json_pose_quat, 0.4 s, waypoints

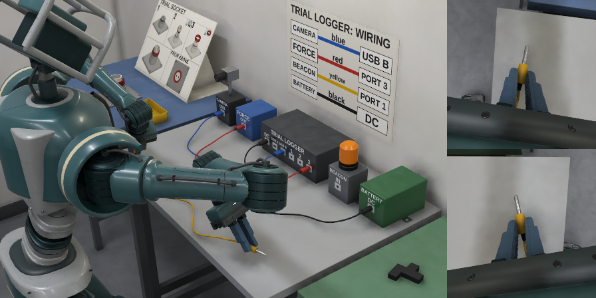R 348 -268 43, 15 -52 -84, -96 -28 0, 12. L 327 304 48, 9 54 -84, 99 -15 0, 13. Base. Camera -324 -1304 1006, 45 75 -49, 84 -54 -6
{"right": {"position": [0.348, -0.268, 0.043], "rotation": [0.168, 0.769, -0.574, 0.226], "gripper": 0.012}, "left": {"position": [0.327, 0.304, 0.048], "rotation": [0.185, -0.728, -0.623, -0.219], "gripper": 0.013}, "base": [0.000, 0.000, 0.000]}

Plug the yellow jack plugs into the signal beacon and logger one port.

{"right": {"position": [0.425, -0.248, 0.074], "rotation": [0.119, 0.872, -0.398, 0.260], "gripper": 0.000}, "left": {"position": [0.410, 0.210, 0.073], "rotation": [0.138, -0.846, -0.446, -0.258], "gripper": 0.000}}
